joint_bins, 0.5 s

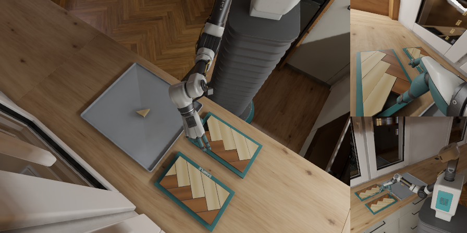R joints 32 7 80 40 -75 -14, 604 -159 66, -1 40 -92, 92 35 14, 96, tips 15 -11 123, 24 106 124, 6 105 125, -10 40 66, -21 39 60. Torso joints 442. Base. Camera 883 -207 851, -39 -11 -91, -24 97 -1

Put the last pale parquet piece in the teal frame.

120 152 144 125 121 114 151 128 144 128 128 110 128 128 112 128 128 128 128 128 128 128 128 128 128 128
